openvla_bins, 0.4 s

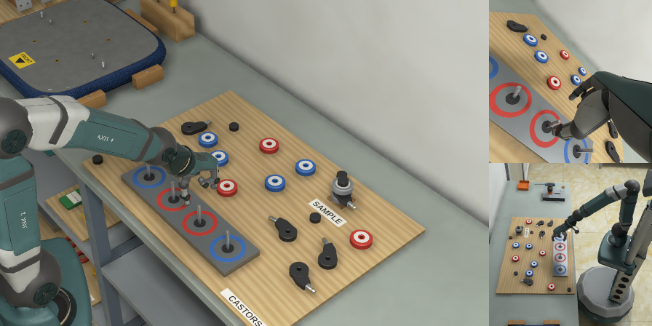R -96 64 1677, 0 75 67, 74 -45 51, 39, tips 15 10 124, 15 84 126, 6 44 73. Base. Camera 1264, 0 -75 -66

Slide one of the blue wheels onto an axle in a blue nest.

138 96 187 138 120 133 106 128 128 128 128 128 128 128 128 128 128 128 128
